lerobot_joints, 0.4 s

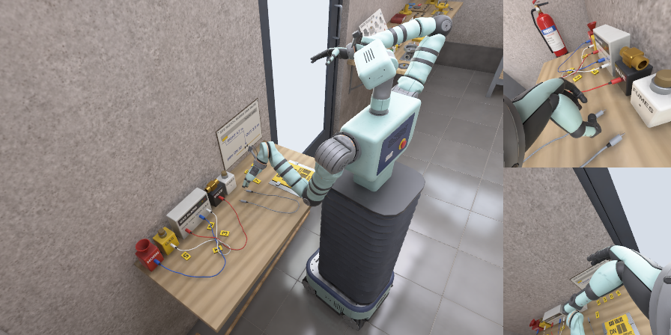R joints 10 136 40 138 -102 25 -23, 309 -55 591, 23 95 -23, 95 -27 -16, 81, tips 13 -10 103, 18 89 104, 3 90 105. L joints 14 -2 5 110 6 -136 151, 420 345 107, 42 10 -90, 35 -93 6, 15, tips 14 -20 91, 14 -59 91, 5 -36 62. Torso joints 384. Base. Camera -458 971 1186, 59 -45 -67, -68 -72 -11
{"right_j1.pos": 10.0, "right_j2.pos": 136.1, "right_j3.pos": 39.6, "right_j4.pos": 138.0, "right_j5.pos": -101.7, "right_j6.pos": 25.2, "right_j7.pos": -22.6, "right_grip.pos": 100, "right_thumb_x.pos": 12.6, "right_thumb_y.pos": -10.3, "right_thumb_z.pos": 103.3, "right_index_x.pos": 17.8, "right_index_y.pos": 89.0, "right_index_z.pos": 104.3, "right_middle_x.pos": 3.4, "right_middle_y.pos": 89.6, "right_middle_z.pos": 105.3, "left_j1.pos": 14.0, "left_j2.pos": -2.0, "left_j3.pos": 4.6, "left_j4.pos": 110.2, "left_j5.pos": 5.8, "left_j6.pos": -135.6, "left_j7.pos": 150.9, "left_grip.pos": 19, "left_thumb_x.pos": 13.8, "left_thumb_y.pos": -20.1, "left_thumb_z.pos": 90.7, "left_index_x.pos": 14.0, "left_index_y.pos": -58.8, "left_index_z.pos": 91.4, "left_middle_x.pos": 5.3, "left_middle_y.pos": -36.4, "left_middle_z.pos": 62.3, "t1.pos": 384.3, "forward.pos": 0.0, "left.pos": 0.0, "turn_left.pos": 0.0}

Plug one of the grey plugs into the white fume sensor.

{"right_j1.pos": 9.9, "right_j2.pos": 136.1, "right_j3.pos": 39.7, "right_j4.pos": 138.1, "right_j5.pos": -102.1, "right_j6.pos": 25.1, "right_j7.pos": -22.3, "right_grip.pos": 100, "right_thumb_x.pos": 12.6, "right_thumb_y.pos": -10.3, "right_thumb_z.pos": 103.3, "right_index_x.pos": 17.8, "right_index_y.pos": 89.0, "right_index_z.pos": 104.3, "right_middle_x.pos": 3.4, "right_middle_y.pos": 89.6, "right_middle_z.pos": 105.3, "left_j1.pos": 13.1, "left_j2.pos": -3.7, "left_j3.pos": -6.3, "left_j4.pos": 102.8, "left_j5.pos": 8.1, "left_j6.pos": -144.4, "left_j7.pos": 171.5, "left_grip.pos": 18, "left_thumb_x.pos": 13.2, "left_thumb_y.pos": -20.2, "left_thumb_z.pos": 90.1, "left_index_x.pos": 13.9, "left_index_y.pos": -59.3, "left_index_z.pos": 91.3, "left_middle_x.pos": 5.3, "left_middle_y.pos": -36.4, "left_middle_z.pos": 62.4, "t1.pos": 384.7, "forward.pos": 0.1, "left.pos": 0.0, "turn_left.pos": 0.0}
